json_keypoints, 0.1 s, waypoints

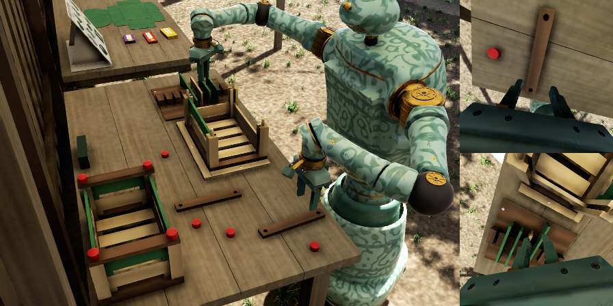R 507 -432 143, 1 0 -100, 76 65 0, 24. L 417 239 66, 0 0 -100, 6 -100 0, 54. Base. Camera 918 1011 869, -27 -76 -59, -94 34 0
{"right": {"points": [506.3, -431.8, 263.0, 490.2, -445.9, 142.9, 523.6, -417.6, 143.1]}, "left": {"points": [417.3, 239.5, 186.0, 419.8, 202.3, 66.0, 415.1, 276.4, 66.0]}, "base": [0.0, 0.0, 0.000]}

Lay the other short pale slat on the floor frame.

{"right": {"points": [503.0, -462.7, 262.7, 484.0, -472.6, 142.6, 523.1, -452.9, 142.8]}, "left": {"points": [419.1, 239.6, 186.8, 421.1, 203.0, 66.6, 415.5, 277.1, 66.9]}, "base": [0.2, 0.8, -0.001]}
